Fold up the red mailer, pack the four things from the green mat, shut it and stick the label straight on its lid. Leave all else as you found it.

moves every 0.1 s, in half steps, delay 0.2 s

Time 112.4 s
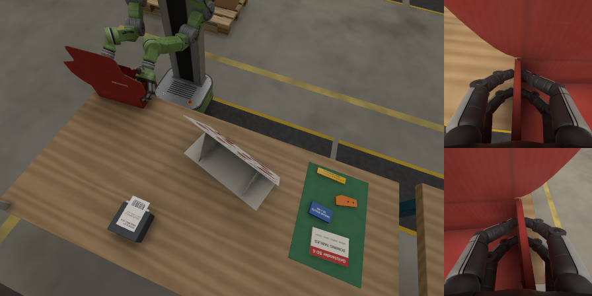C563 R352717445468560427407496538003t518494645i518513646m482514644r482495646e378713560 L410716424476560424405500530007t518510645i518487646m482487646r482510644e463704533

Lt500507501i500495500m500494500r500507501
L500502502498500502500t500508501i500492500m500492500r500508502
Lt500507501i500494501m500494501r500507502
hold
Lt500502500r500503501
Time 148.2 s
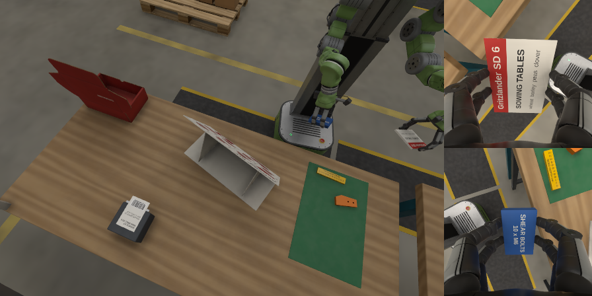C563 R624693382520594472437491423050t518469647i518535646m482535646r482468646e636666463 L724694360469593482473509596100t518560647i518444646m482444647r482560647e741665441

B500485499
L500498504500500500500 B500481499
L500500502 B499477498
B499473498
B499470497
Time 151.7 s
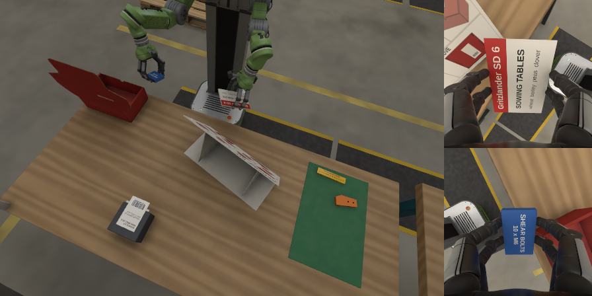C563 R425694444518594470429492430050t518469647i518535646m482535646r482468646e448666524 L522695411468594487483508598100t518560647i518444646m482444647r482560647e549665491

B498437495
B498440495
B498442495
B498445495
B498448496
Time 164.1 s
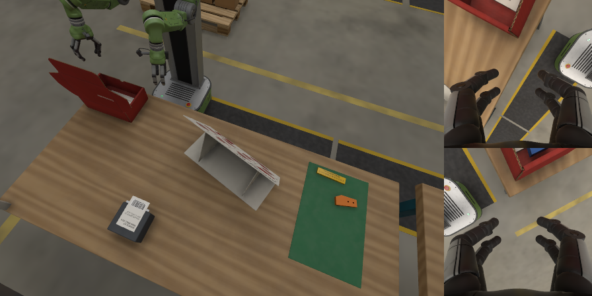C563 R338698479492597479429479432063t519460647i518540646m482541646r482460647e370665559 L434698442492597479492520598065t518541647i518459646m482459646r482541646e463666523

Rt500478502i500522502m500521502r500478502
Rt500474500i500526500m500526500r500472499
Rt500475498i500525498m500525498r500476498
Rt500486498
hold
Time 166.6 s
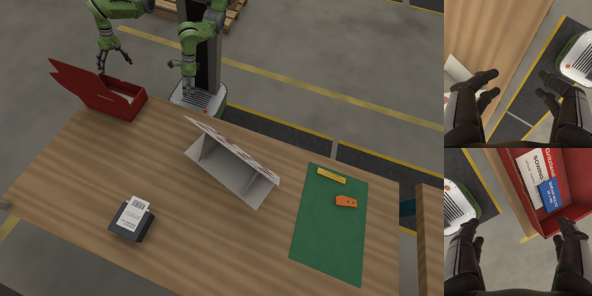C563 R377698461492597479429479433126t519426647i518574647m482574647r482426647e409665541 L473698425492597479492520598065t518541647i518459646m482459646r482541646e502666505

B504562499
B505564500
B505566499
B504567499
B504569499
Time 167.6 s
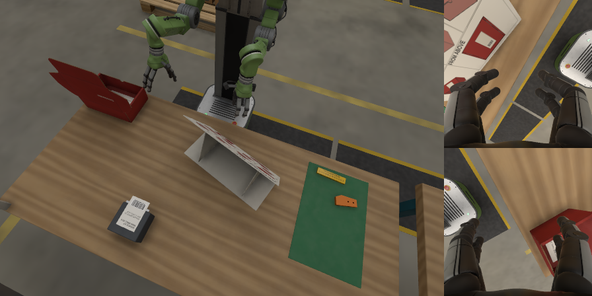C563 R438698433491597479429479433126t519426647i518574647m482574647r482426647e471665513 L534698396492597479493520598065t518541647i518459646m482459646r482541646e563666476

B505574499
B505574500
B505574500
B505573499
B505574499
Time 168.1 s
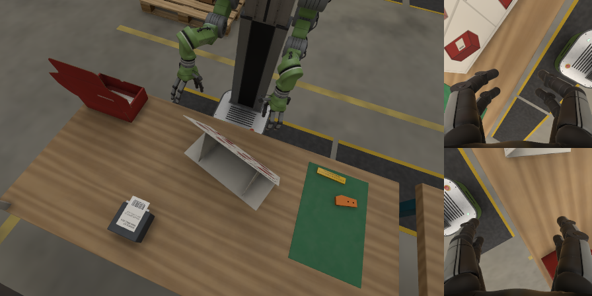C563 R473698417491597479429479433126t519426647i518574647m482574647r482426647e506665497 L568698379492597479493520598065t518541647i518459646m482459646r482541646e598666460

B505572499
B505571499
B505569499
B505569499
B505567499
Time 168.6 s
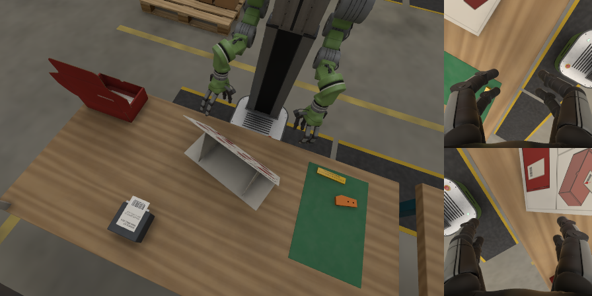C563 R507698401491597479428479433126t519426647i518574647m482574647r482426647e540665480 L603698363492597479493520598065t518541647i518459646m482459646r482541646e632666444

B504565500
B504563500
B504560499
B504558499
B504555499
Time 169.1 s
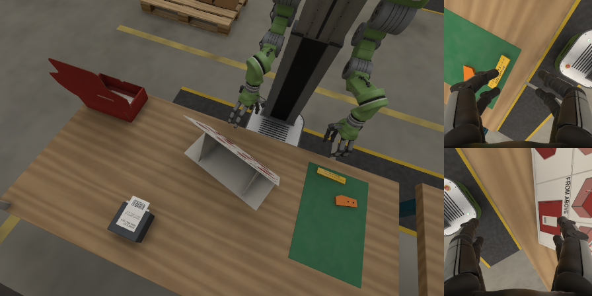C563 R538698386491597479428479433126t519426647i518574647m482574647r482426647e571665466 L634698348492597479493520598065t518541647i518459646m482459646r482541646e664666429

B504553500
B503550500
B503547500
B503543499
B503540499
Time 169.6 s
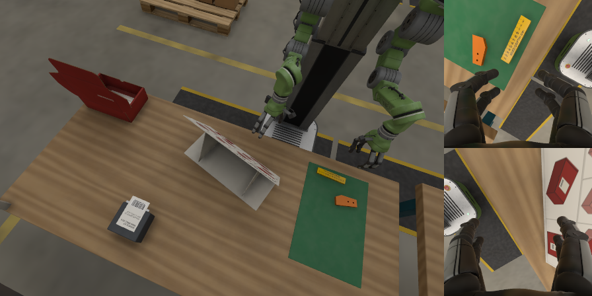C563 R564698374491597479428479434126t519426647i518574647m482574647r482426647e597665453 L659698336492597479494520598065t518541647i518459646m482459646r482541646e689666416

B502536499
B502533500
B502529500
B502525500
B502521500
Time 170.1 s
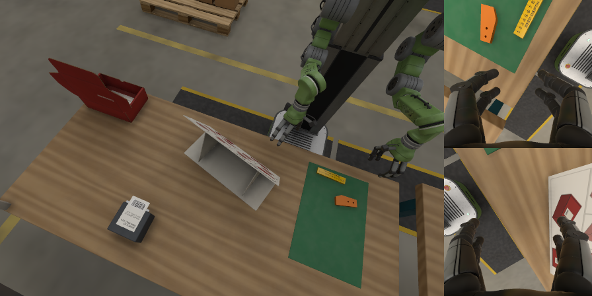C563 R582698365491597479428479434126t519426647i518574647m482574647r482426647e616665445 L677698327492597479494520598065t518541647i518459646m482459646r482541646e708666407

B501518500
B501514500
B501510500
B501505500
hold
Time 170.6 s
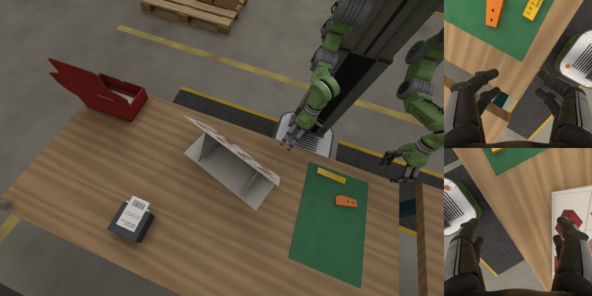C563 R592698360491597479428479434126t519426647i518574647m482574647r482426647e625665440 L687698322492597479494520598065t518541647i518459646m482459646r482541646e717666402

hold
hold
hold
hold
Rt500502500i500498500m500499500r500501500 L468502478504504499500
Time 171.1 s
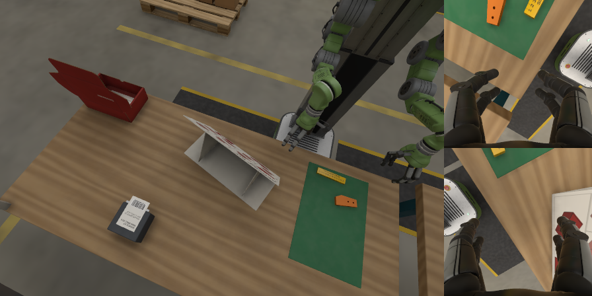C563 R593698360491597479428479434126t519426647i518574647m482574647r482426647e626665439 L688698322492597479494520598065t518541647i518459646m482459646r482541646e718666402

R502502500500502500500t500507500i500492500m500493500r500507500 L435500456509508495500e459478426
Rt500511500i500488500m500488500r500512500 L416498443511508493500e444470411
Rt500511500i500489500m500489500r500511500 L414500443511508495500e442466412
Rt500509499i500489499m500490499r500510499 L416498445511510495500e442460416
Rt500506500i500489500m500489500r500511500 L418498448510510497500
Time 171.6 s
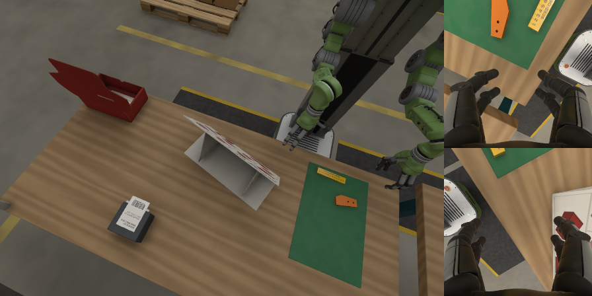C563 R593698360491597479427479434118t519433647i518567647m482567647r482433647e626665439 L677698314494599485498515599065t518541647i518459646m482459646r482541646e711662390

Rt500505500i500489500m500489500r500511500 L418496448508510497500
Rt500505500i500488500m500488500r500512500 L418498446508508497500
Rt500507500i500488497m500489498r500511498 L420498448508508497500
Rt500508500i500489493m500489493r500511493 L423498450508508497500
Rt500508500i500488486m500488487r500512487 L450498468504506499500
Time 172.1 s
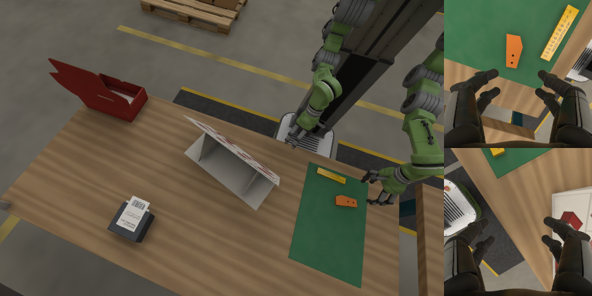C563 R593698360491597479427479434089t519444647i518550647m482550647r482450647e626665439 L656698300498600496507504600065t518541647i518459646m482459646r482541646e695650368

Rt500509497i500488486m500488486r500512486e499496496 L479498487e482492482
Rt500509494i500490491m500490490r500510490 Le498510502
Rt500509490i500496496m500496495r500504495
Rt500510487i500498499m500497498r500503498
Rt500511490m500498500r500502500
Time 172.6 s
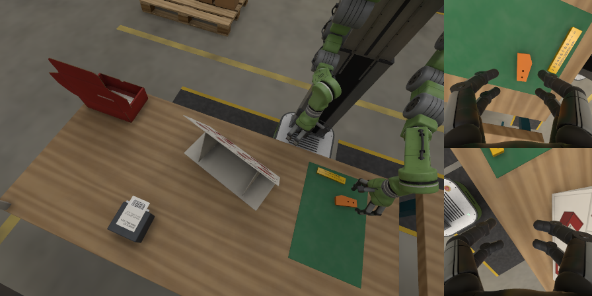C563 R593698360491597480427480434056t519458644i518530631m482531632r482469632e626665440 L645698293500600501510499599065t518541647i518459646m482459646r482541646e686641358

Rt500506499i500496499m500496499r500504499
Rt500494506i500499500m500499500r500501500
R502502500t500497501
Rt500502495 L502500502
Rt500506493
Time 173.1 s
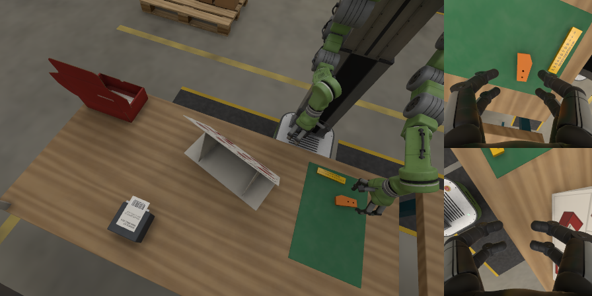C563 R593698360491597480427480434042t519468636i518527630m482527630r482473630e626665439 L645698293500600500511500599065t518541647i518459646m482459646r482541646e686641358

Rt500505496
Rt500499500i500498499m500498500r500502500
R500500502t500501500i500501500m500501500r500499500 L503516504500502500500
Rt500501500 L506554513
L511586522500502500500
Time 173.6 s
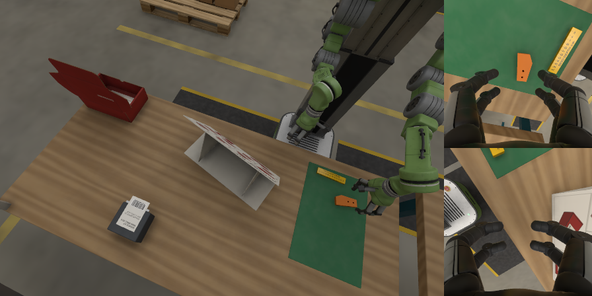C563 R593698359491597479427479434040t519471630i518527630m482527630r482473630e626665439 L645698293500600500511500599065t518541647i518459646m482459646r482541646e686641358

L511596522
L510582517498502500500
L505562511
L501544504
L502536502
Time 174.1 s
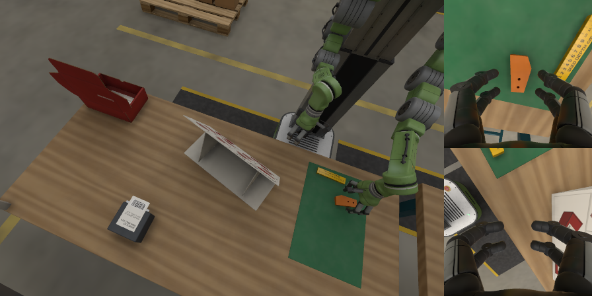C563 R593698359491597479427479434040t519472631i518528630m482528630r482472630e626665439 L647716296500600500512500599065t518541647i518459646m482459646r482541646e688652361

L502532502
hold
hold
L502506502t500498499i500502500m500502500r500498500
Lt500495500i500505500m500505500r500495500
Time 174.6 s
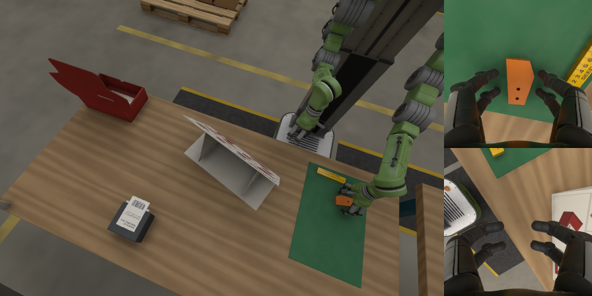C563 R593698360491597479427479434040t519472630i518528630m482528630r482472630e626665439 L647724297500600500513500599065t518541647i518460646m482460646r482541646e688655362

Lt500495500
Lt500495500i500505500m500505500
Lt500495500i500505500m500505500
Lt500495500i500505500m500505500
Lt500495500i500505500m500505500r500500501
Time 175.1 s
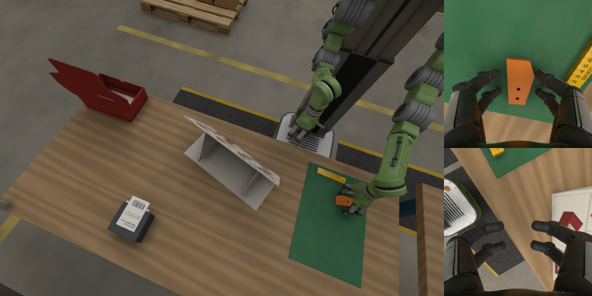C563 R593698360491597479427479434040t519472630i518528630m482528630r482472630e626665439 L647724296500600500513500599056t518535646i518463646m482463646r482541646e688655362

Lt500495500i500505500m500505500
Lt500495500i500505500m500505500
Lt500495500i500505500m500505500
Lt500499500i500501500m500505500
Lt500501500i500499500m500505500
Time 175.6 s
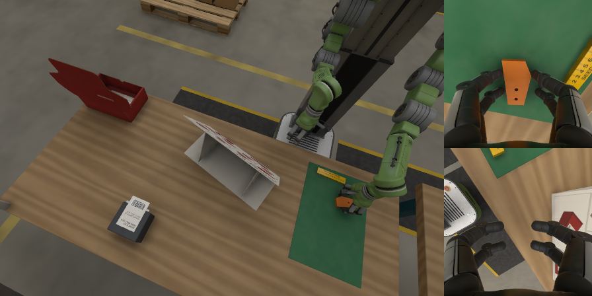C563 R593698360491597479427479434040t519472630i518528630m482528630r482472630e626665439 L647724296500600500513500599043t518528647i518469646m482468647r482540647e688655361

Lm500505500
Lm500505500
Lt500496499i500504499m500504499r500496499
Lt500492498i500510498m500509498r500490499
Lt500489497i500514497m500514496r500485498
Li500514497m500514496
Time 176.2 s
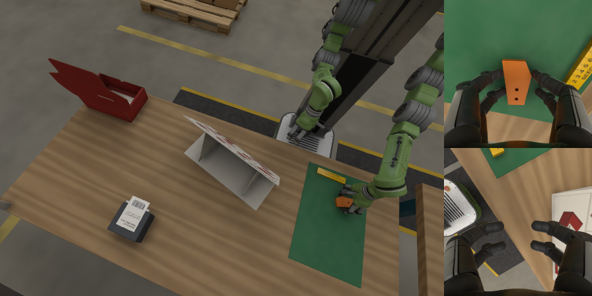C563 R593698360491597479427479434040t519472630i518528630m482528630r482472630e626665439 L647724296500600500513500599044t518529647i518468646m482472647r482540647e688655361

Li500512498m500511497r500492499
hold
hold
L501492504e500486498
L501472504
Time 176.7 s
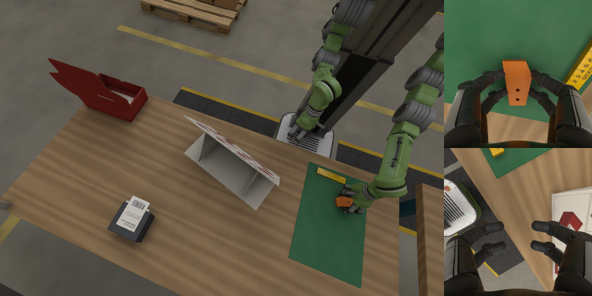C563 R593698359491597479427479434040t519472630i518528630m482528630r482472630e626665439 L647724296500600500513500599040t519528646i518472646m482475646r482527645e688655362

L502438502
R508502499500498500500 L503414504
R537502476504492499500 L507398505500500502500
R568506452510484499500e500492448 L517400510501498504500
R584506436512480497500 L544424521501494510500
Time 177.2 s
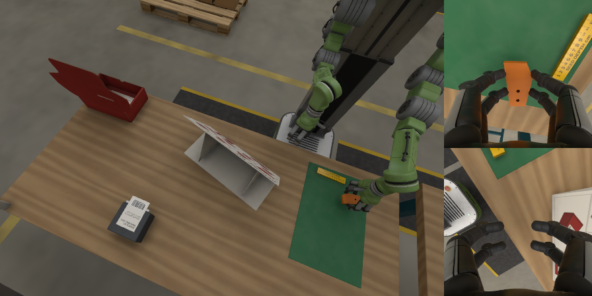C563 R594698359491598480428480434040t519472630i518528630m482528630r482472630e626664439 L647711297500600499513501599039t519528646i518473646m482476646r482527645e689651362

R589506434510478497500 L572450535498490516500e563524546
R588506436510478497500e507490463 L593476548498486520500e579544566
R588506438510478497500 L600488555497486522500
R588504436512480497500 L600496557497486524500i500509497m500508498
R586506436512480497500 L598500554497486524500
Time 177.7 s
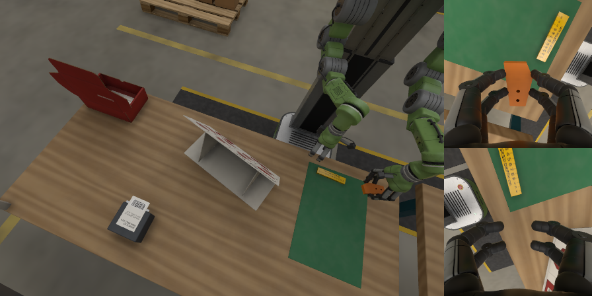C563 R615700342496599489441489420040t519472630i518528630m482528630r482472630e628661425 L662696304487599496504505600039t519528646i518473646m482476646r482528645e701652373

R586508436511478495500e514478453 L596500552497486522500e563538574
R580506441509480495500 L591498549498486520500
R551502464506488497500 L558500533500492514500
R518498486 L522498515
hold
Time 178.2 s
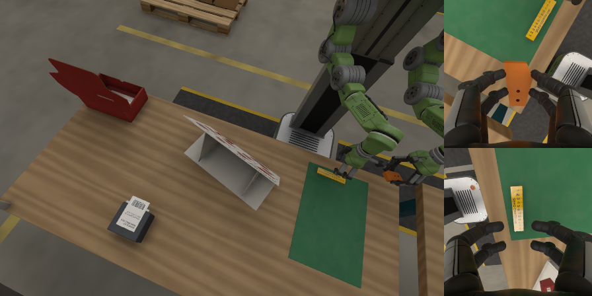C563 R637701326499600501456500410040t519472630i518528630m482528630r482472630e634652404 L686695317468594488491509599039t519528646i518473646m482476646r482528645e719663394

hold
L498502502500500498500
hold
hold
hold
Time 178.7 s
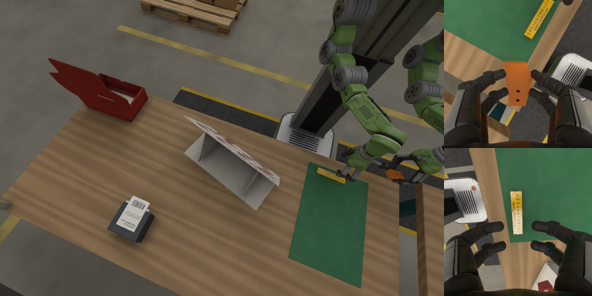C563 R638701326500600500457500410040t519472630i518528630m482528630r482472630e635651402 L686695318467594489491508599039t519528646i518473646m482476646r482528645e721663396

L500500504
hold
Lr500497499
R500500504
R500524504
R501564504e500508500 Le499510494
R501592504
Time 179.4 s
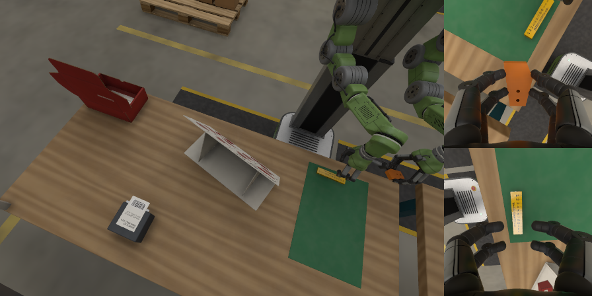C563 R638701326500600500457500410040t519472630i518528630m482528630r482472630e635651402 L686695318467594489491508599039t519528646i518473646m482476646r482527645e721663396

R501594504
R500578504
R500556504
R500540502
R502538502
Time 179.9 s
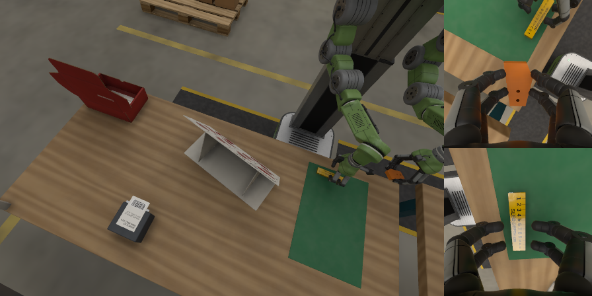C563 R638720326500600501457501410040t519472630i518528630m482528630r482472630e635657403 L686695318467594489491508599039t519528646i518473646m482476646r482527645e720664395

R500528502
R500516502
hold
hold
Rt500505500i500496500m500496500r500505500
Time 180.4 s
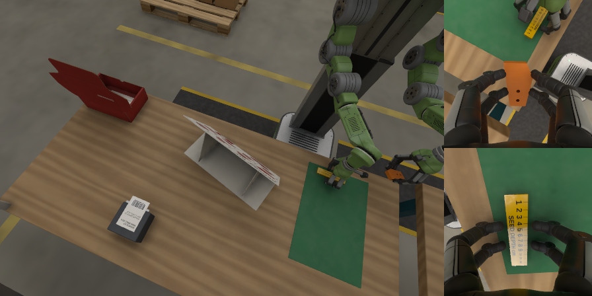C563 R638728326500600500457500410040t519472630i518528630m482528630r482472630e635661403 L687695318467594489491508599039t519528646i518473646m482476646r482527645e720664395

Li501509499m501507499r501496499
Rm500496500
Rt500502500i500496500m500496500r500504500
Ri500496501m500496501r500504501
Rt500502501i500496501m500496501r500504501 Lt499491498i501507498m501506499r501499500
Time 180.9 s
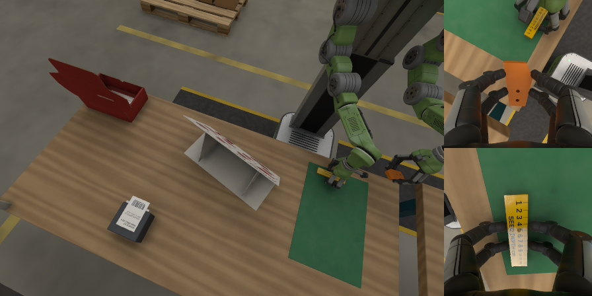C563 R638728326500600500457500410032t519476630i518525630m482524630r482476630e635661403 L687695318467594489491508599039t519528646i518472646m482475646r482527645e720664395

Rt500503500i500496500m500500501r500505500 Lt499492498i501505498m501504499r501501500
Rt500501500i500499500m500501500r500500499 Li501505498r501501500
Rt500500498i500497498m500496498r500504498 Li501506499m501505499r501501500
Rt500502498i500494497m500493497r500506497 Li501508498m501507498
Rr500506498 Lt500491498i501509498m501509498r500499500
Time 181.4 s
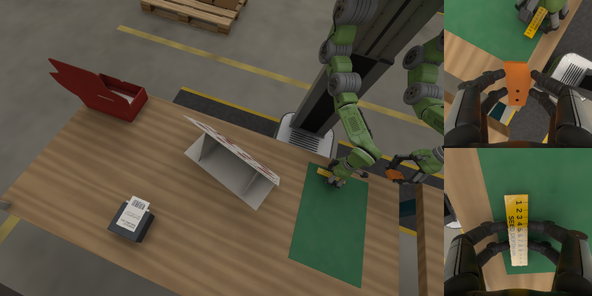C563 R638728326500600500457500410027t519478631i518522631m482523631r482479631e635661403 L687695318467594489491508599040t518528646i518472646m482475647r482528645e720664395

Rm500495498 Lt500490497i501510497m501510497r500497499
Ri500496499 Li501510498r500497500
Li501509498m501509498r500498500
Li501509498m501508498
R500496502
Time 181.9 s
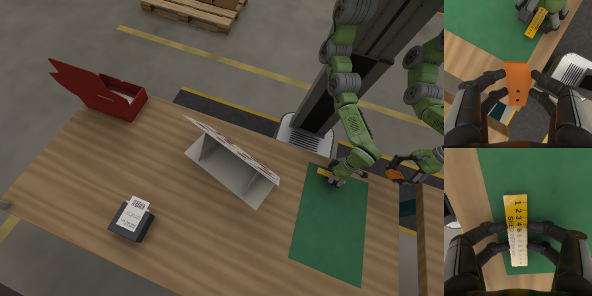C563 R638729326500600500457500410026t519478630i518520630m482521630r482479630e635661403 L687695318467594489491508599039t518528646i518473646m482476646r482528645e720664395

R500490502
R500482502
R500480502
R500460502
R500430502
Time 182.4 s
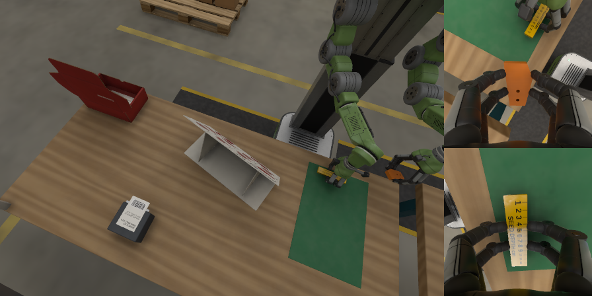C563 R638726326500600500457500410026t519478630i518520630m482521630r482479630e635660404 L686695318467594489491508599039t518528646i518473646m482476646r482528645e720664395

R496404503
R489398509498502500500
R469412522497508496500
R443438539493514491500
R423464553489518489500e464506560
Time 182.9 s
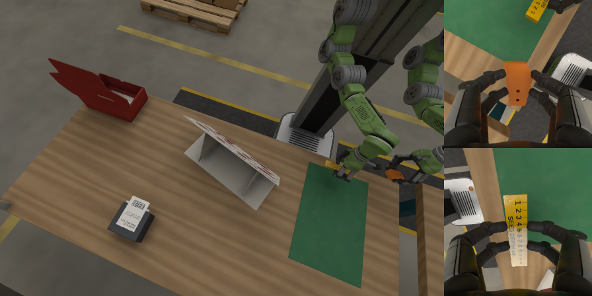C563 R637705327500600498456498410026t519478630i518520630m482521630r482479630e635652405 L687695318467594490491508599039t518528646i518473646m482476646r482528645e720664395

R412482560487522488500
R410490563487522488500
R410492561487522488500
R410494561487522488500
R410494561487522488500
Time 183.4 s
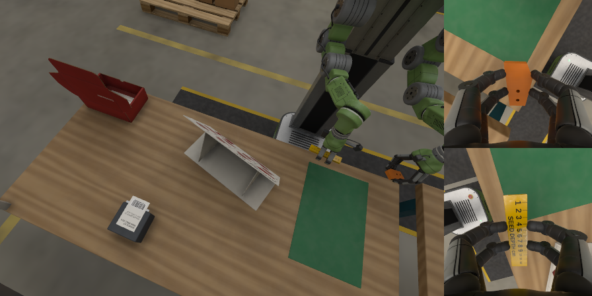C563 R617697341509599486441494420026t519478630i518520630m482521630r482479630e627653421 L686695318467594490491508599039t518528646i518473646m482476646r482528645e720664395

R412494562487522488500
R412494562485522488500
R432496548489518491500
R467498526
hold
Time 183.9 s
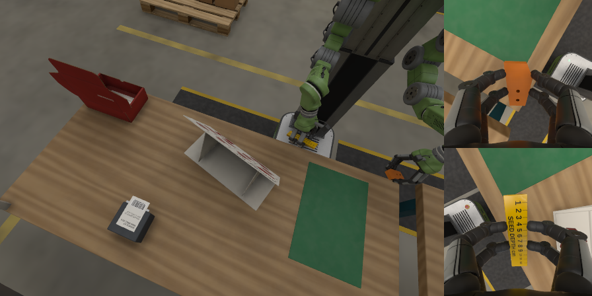C563 R594695356515594470425491434026t519478630i518520630m482521630r482479630e622660436 L686695318467594490491508599039t518528646i518473646m482476646r482528645e720664395

R502502500
hold
hold
hold
Lt500490498r500497499 B500498500
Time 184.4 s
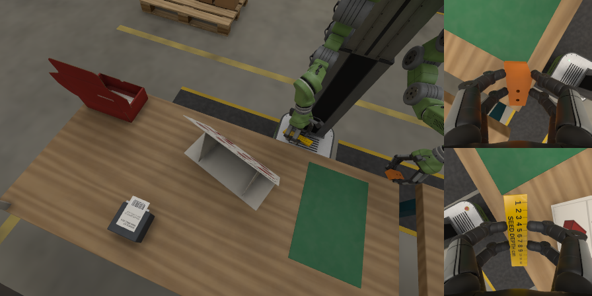C563 R592695357516594470424492436026t519478630i518520630m482521630r482479630e622660438 L686695318467594489491508599039t518528646i518473646m482476646r482528645e720664395

B500495500
B499490500
B499486500
B499482500
B499478500
B498474501
